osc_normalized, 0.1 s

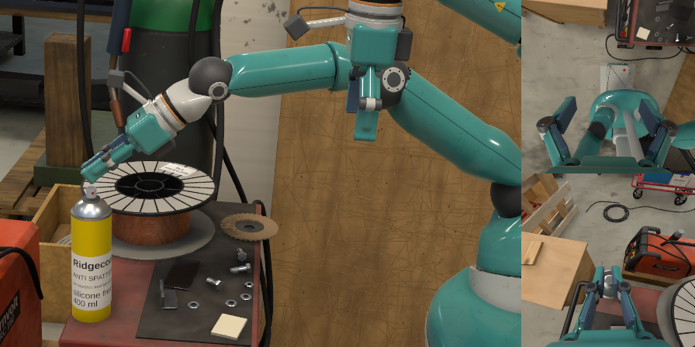R 791 -54 260, 75 15 -64, 19 -98 0, 12. L 416 146 433, 0 0 -100, 0 -100 0, 96. Camera 557 1085 745, -2 -92 -38, -100 -1 8

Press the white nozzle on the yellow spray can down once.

[-0.072, -0.014, 0.079, 0.000, 0.000, 0.000, 0.05, -0.003, 0.000, 0.001, 0.000, 0.000, 0.000, -1.00]
